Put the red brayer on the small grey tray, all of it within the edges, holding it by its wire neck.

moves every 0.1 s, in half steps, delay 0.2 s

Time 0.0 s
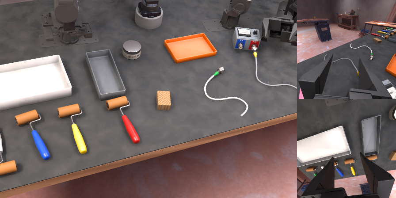C546 R461720517500600500596500527075 L632730553473519406407521531075

hold
R518500487496498496500
R547500465491498492500
R571506443485496486500
R587516431484494482487
R590526431483494481500
R593534431483494481483
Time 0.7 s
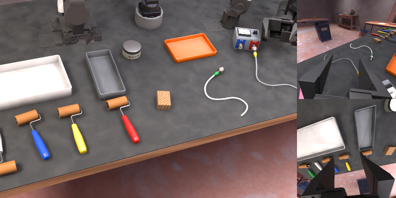C546 R471720510507600493595495529075 L631730553472519406407521531075

R592544433481494482500
R590554437483494483489
R583560441487494488500
R576564443491496495495
R564568453497496500500
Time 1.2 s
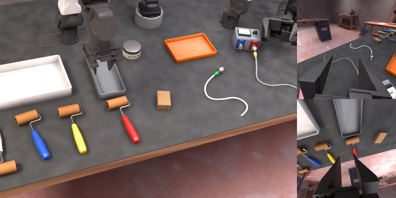C546 R491729495521596479593487535038 L632730553472519406407521531075

R547570468501496501500
R531558479
R518542487500498500500
R508526494
R503520497
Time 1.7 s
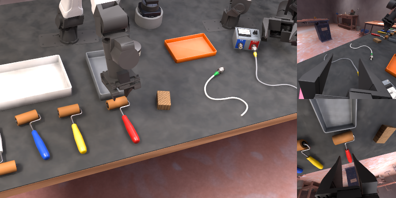C546 R505745484524594477591486539033 L632730553473519406407521531075

R501514499
hold
hold
R500508500
R504520498499498504500
R510534496499494504492
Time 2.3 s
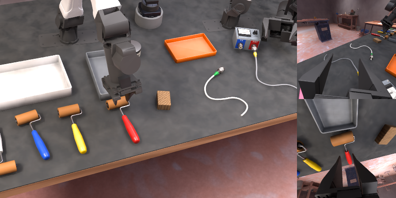C546 R505747483524594477591486539033 L632730553472519406407521531075

R507544496499494504500
R500546497499496504495
R499540499
R500534500
R500526500
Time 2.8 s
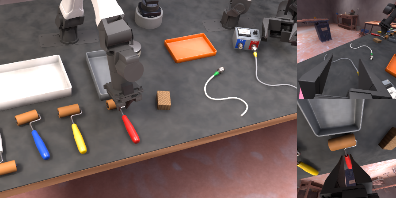C546 R506753483523595477590489542020 L632730553472519406407521531075

R500518500
R501512501
hold
hold
R499506499500500503480
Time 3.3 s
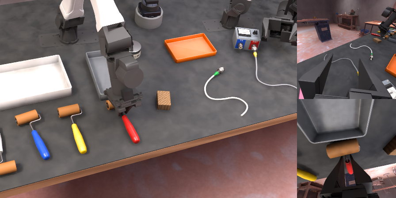C546 R507759482522595477590489542020 L632730553473519406407521531075

hold
R500504500500500500500
hold
hold
hold
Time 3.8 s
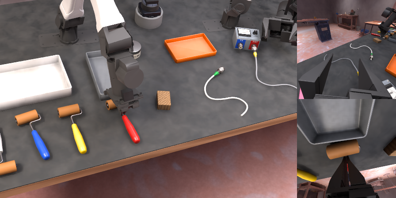C546 R506759482522595477590489542004 L632730553472519406407521531075

R500480500
R501452501
R500424508497502500500
R498406520494504497500
R488408544496506499500
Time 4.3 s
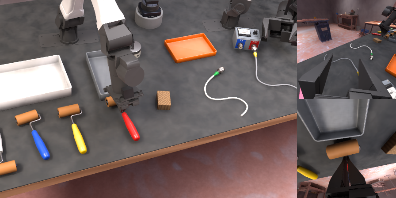C546 R506755484521595478590490542004 L632730553473519406407521531075

R473424569497506500500
R463448589499506501500
R453470602500508500500
R456488607500508500500
R458500609499508501500
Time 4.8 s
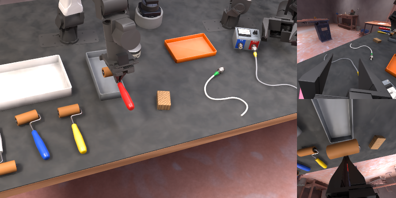C546 R500738499520595476592491538004 L632730553473519406407521531075

R462510601499506501500
R461520590499506501500
R471526569499506501500
R479526549497506500500
R488520530
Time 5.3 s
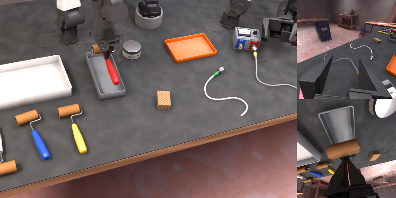C546 R491741523518595475594491533004 L632730553473519406407521531075

R493514516
R500508506
R501504501
hold
hold
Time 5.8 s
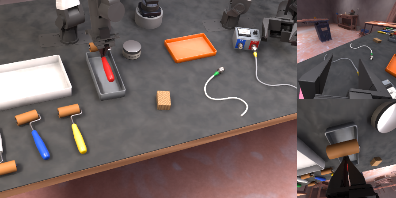C546 R488745529517595474595492531004 L632730553472519406407521531075

hold
R503510494499500499500
R501522493500500497500
R503532494
R501534493498500496500
R503536494
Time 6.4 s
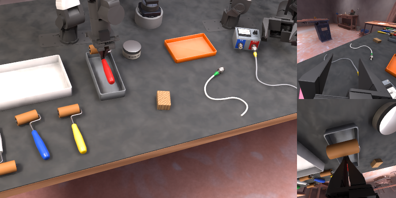C546 R488747529517595475594491532004 L632730553472519406407521531075

R501534496
R503530497
R503524497
R503518497
R503514497
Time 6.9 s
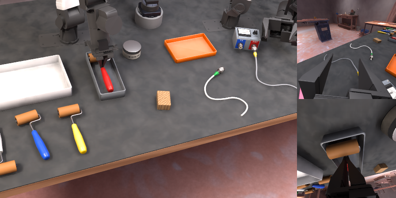C546 R488757529518595474594490531004 L632730553472519406407521531075

R503508497
hold
hold
hold
R500506503501500499514
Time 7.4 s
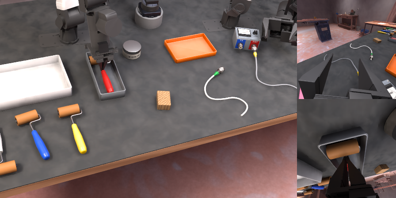C546 R488758528519595473594490531004 L632730553472519406407521531075

hold
hold
hold
R501492501
R503468503
R502440504499500499508
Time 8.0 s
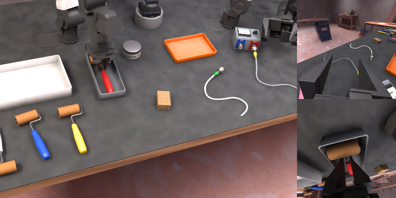C546 R488758528519595474594490531018 L632730553472519406407521531075

R499416507
R485408519499500499533
R471410530
R463424539500500500528
R463444539
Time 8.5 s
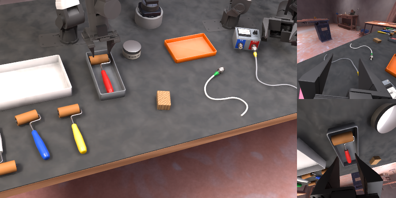C546 R486742531519594473594490532057 L632730553473519406407521531075

R474466530
R488484516
R497494506
hold
hold
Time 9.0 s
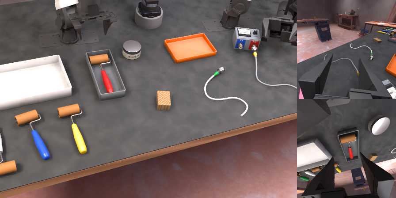C546 R480733537519594473594490531075 L632730553472519406407521531075

hold
hold
hold
hold
hold
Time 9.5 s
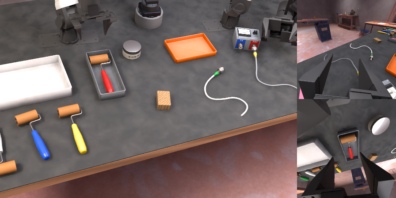C546 R480733537519594473594490531075 L632730553472519406407521531075

hold
hold
hold
hold
hold
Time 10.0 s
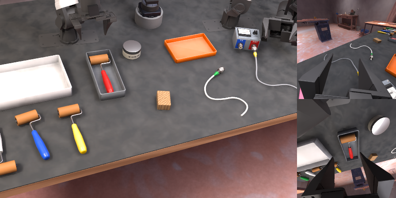C546 R480733537519594473594490531075 L632730553472519406407521531075

done
